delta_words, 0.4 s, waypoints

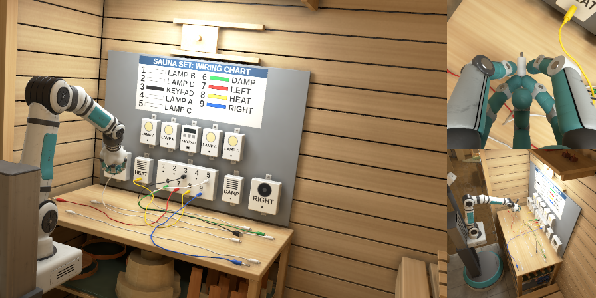R -402 457 1797, -7 81 59, 72 44 -53, 18, tips 0 -24 147, 24 -8 147, 5 3 145, 13 -17 93, -5 -4 145. Base. Camera 609, 2 17 98, 99 -11 0

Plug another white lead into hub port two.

R right 137 up 13 away 3 tipaway 5 cw 26 tipleft 2 close 1t500499501i500500500m492494494r500500500l509505494
